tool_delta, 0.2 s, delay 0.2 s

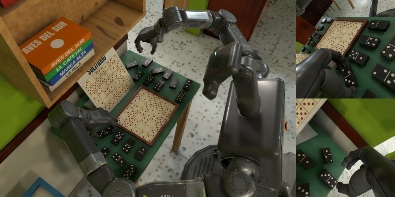R -6 807 814, 0 100 0, -94 0 34, 39, tips 15 20 124, 24 74 125, 7 74 125, -10 40 66, -21 39 60. L -167 859 427, 0 100 0, -87 0 -48, 52, tips 15 -13 124, 24 -80 125, 7 -80 125, -10 -40 64, -21 -39 58. Base. Camera 877, 0 83 56, 100 0 0

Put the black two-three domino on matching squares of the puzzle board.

R500500500500500500501t500500500i500500500r500500500l500500500 L500497479500500497485t501485499i499508500m500508499r500500496l501499497 B500500500
